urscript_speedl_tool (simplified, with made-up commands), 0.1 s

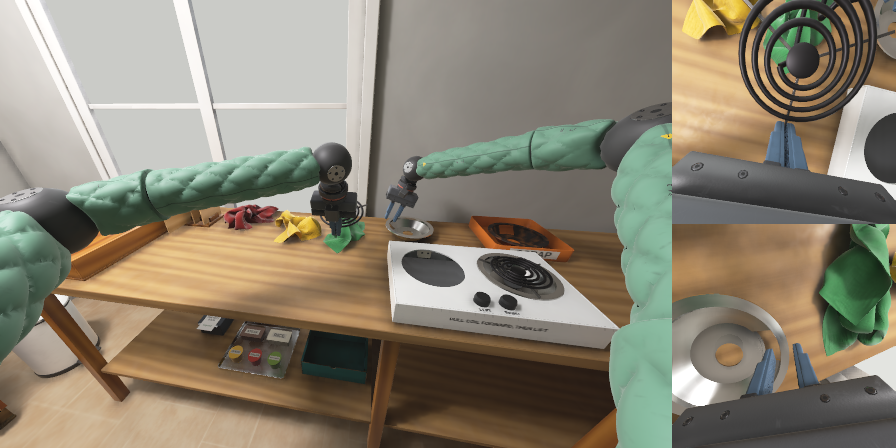R 223 392 817, -31 95 4, -94 -31 15, 26. L 1 305 549, 5 95 30, 99 0 -16, 2. Base. Camera 463, 0 46 89, 100 0 0

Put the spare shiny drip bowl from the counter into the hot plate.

right: speedl(in_tool([-0.006, -0.001, 0.065, 0.00, 0.00, 0.00]), a=5)
right: rq_move(196)
left: speedl(in_tool([0.003, -0.001, 0.005, 0.00, 0.00, 0.00]), a=5)
left: rq_move(255)
set_base([0.000, 0.000, 0.00])
